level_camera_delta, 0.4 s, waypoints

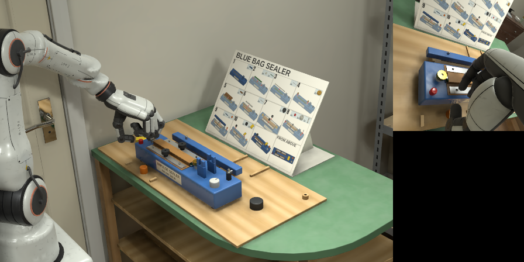R -218 861 1692, 2 100 1, 99 -2 10, 18, tips 24 39 154, 24 95 157, 9 62 106, -14 57 94, -30 55 85. Base. Camera 960, -2 44 90, 100 5 0

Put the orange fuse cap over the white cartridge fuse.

R500502486499550500500t500500500i500500500m500500500r500500499l500500500 B500500500
